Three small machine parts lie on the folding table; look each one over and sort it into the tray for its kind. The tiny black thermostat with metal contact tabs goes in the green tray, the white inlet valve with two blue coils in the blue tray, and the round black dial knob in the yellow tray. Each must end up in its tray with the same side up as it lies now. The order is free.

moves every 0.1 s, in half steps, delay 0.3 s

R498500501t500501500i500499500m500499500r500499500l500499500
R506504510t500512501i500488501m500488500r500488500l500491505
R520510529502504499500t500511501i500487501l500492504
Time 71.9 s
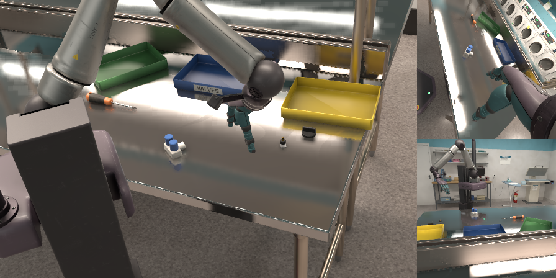C537 R501683492500600500465500594096t515488623i521606624m504606625r487607622l472604602e451573487

R540520555503510501500t500514501i500487501m500488500r500489500
R560530578504520500500t500513500i500488500m500488500r500488500l501490503
R572538592507528502500t500513500i500489500m500488500r500488500l500487502
R577540599509534501500t500512500i500490500m500488500r500488500l500487501
R577540601511538500500t500511500i500489500m500488500r500488500
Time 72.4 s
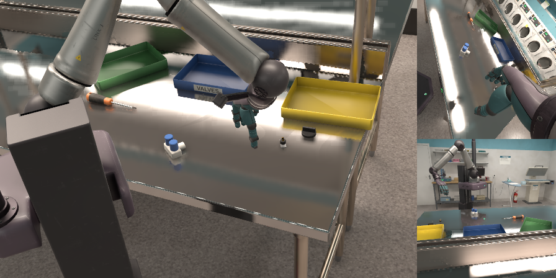C537 R505685497499600501468499595075t515502624i521591626m504593625r488594622l473594608e453575488

R577540601511538500500t500510500i500488500m500488500r500488500l500492499
R577540601510538498500t500509500i500494500m500495500r500495500l500496500e533554535
R577540601510538498500t500502500i500496500m500495500r500495500l500496500e530556538
R578540603510538498500t500503500l500497500
R578540603510538498500t500503499i500496499
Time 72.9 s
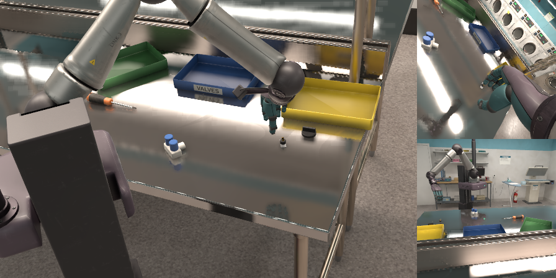C537 R521694518499600507492493599038t515520624i521572626m504573625r488574622l473576609e462585494

R577542601509538496500t501512497i500492498m500496499
R577544599511538496500t500501500i500500499m500499500
R573554594511538496500i500503501
R566566588509534496500i500504501
R553574570507528495500m500501500
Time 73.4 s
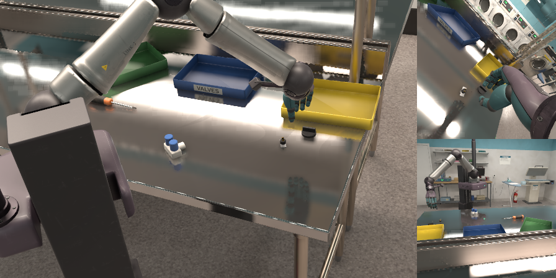C537 R538703540502599513519487597024t516529623i521566624m504569625r488571622l473572609e468597501

R534570545505518496500t500499500
R517552521503510497500
R507528506
hold
hold
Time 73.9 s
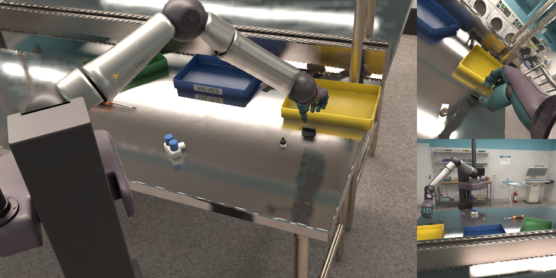C537 R550717556507598517537481591030t515524624i521570625m504570625r488571622l473572609e473613507

hold
hold
hold
R497498497
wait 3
R497500499t500501500i500499500m500499500r500498500l500499500
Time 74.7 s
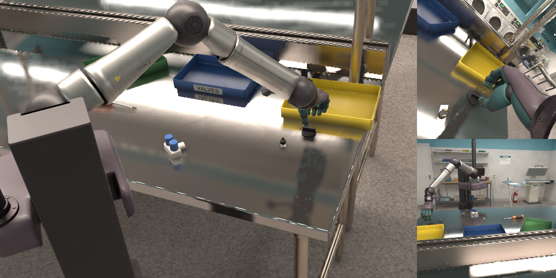C537 R550719556508598518538481590031t515524624i521570625m504570625r488571622l473572609e474616507

R497514499t500505500i500495500m500495500r500494500l500495500
R497530499e505526507
R499540498t500504500i500495500m500495500r500494500l500495500
R499542498t500504500i500495500m500495500r500494500l500495500
R499532498t500504500i500495500m500495500r500494500l500495500
R499522498i500495500m500495500r500494500l500495500
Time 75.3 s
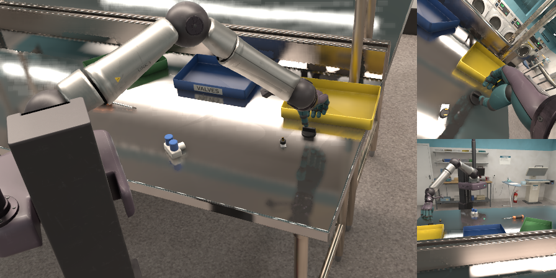C537 R550721556508598518538481590023t515528624i521566625m504566625r488566622l473568609e474617507

R497510499t500504500i500495500m500495500r500494500l500495500
Rt500504500i500495500m500495500r500494500l500495500
R497500499t500504500i500495500m500495500r500494500l500495500
Rt500504500i500495500m500495500l500495500
Rt500499500i500499500m500494500l500495500
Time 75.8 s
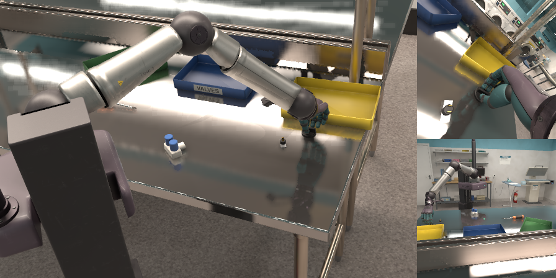C537 R550728556507598518538481590011t515533624i521559625m504559625r488557622l472561609e476622507

Rt500507498i500496498m500499499r500498499l500495500
Rt501514495i499494497m500499498r500498499
Rt501520493i499491496m500498497r500497499
R497492499t501517494
R497482499i500490496m500495498r501497499
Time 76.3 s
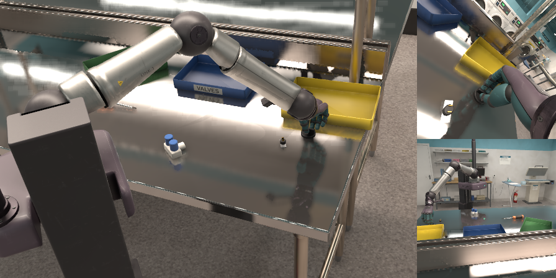C537 R550728556508598518538481590005t515534625i521555626m504553626r487551622l472553609e476622507

R497462499
R497446499t501516494
R499432498m501496498
R499432498
R499450498
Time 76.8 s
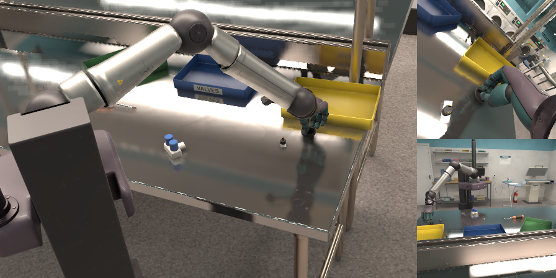C537 R550726556508598518538481590003t516536624i521555625m503554625r488550622l472551609e475621507

hold
hold
hold
hold
R501490519500506500500
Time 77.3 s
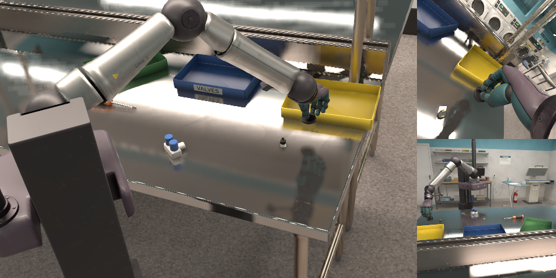C537 R550715556508598518538481590003t516537624i522555625m504554625r488550622l472551609e473613507

R506482543500514500500
R510476571500526500500
R512476587500536500500
R513482596500542500500
R514490598499544498500
R516502597499546498500
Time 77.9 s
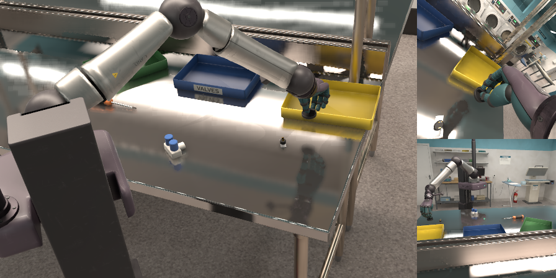C537 R551712561508598517544481588003t516537624i522555625m504554625r488550622l472551609e471613510

R515514595499544498500
R513540585501540497500
R509562569501532497500
R504574544502520499500
R499568520502510499500
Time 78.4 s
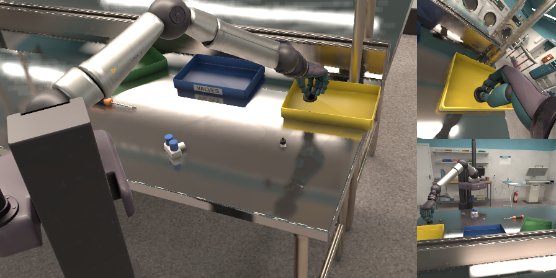C537 R555711581513598513569482570003t516537624i522555625m504554625r488550622l472551609e462620524

R500550504
R499532496
R499518496
hold
Rt499516494
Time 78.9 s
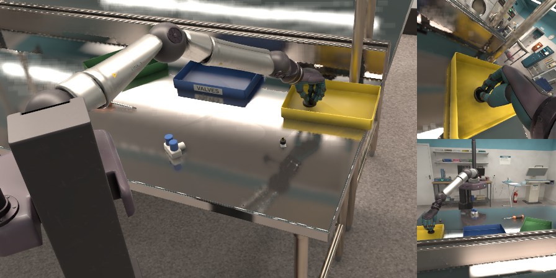C537 R557724591515598511579481559003t516537624i522555625m504554625r488550622l472551609e458639531

hold
hold
hold
hold
R499498496
hold
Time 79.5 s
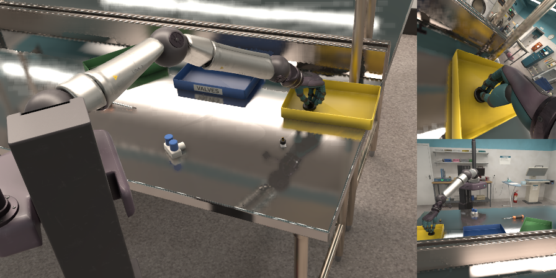C537 R557727591515598512579481559003t516537624i522555625m504554625r488550622l472551609e458641531

hold
Rt499512496i499492497m500497499
Rt500504499i500497499m500499500r500499500
Rt500499500i500501500m500501500r500501500l500501500
Rt500497500i500503500m500503500r500503500l500504500
Rt500495500i500505500m500505500r500503499l500506500
Rt499483499i500515499m500513499r500522500l500519500
Rt499486500i500516500m500513500r500519500l500518500
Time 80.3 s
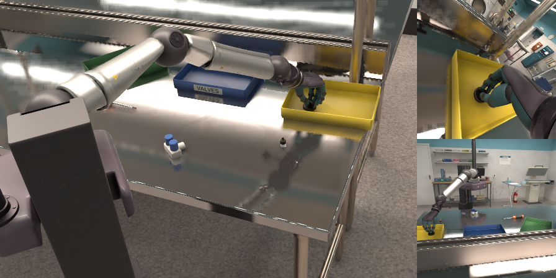C537 R557727590515598512579481559006t516535624i522556626m504555625r488551622l472552609e458641531

Ri499512500m500513500r501512500l500513500
Rt500494500r500507500l501509500
Rt500496500
Rt500498500
Rt500501500
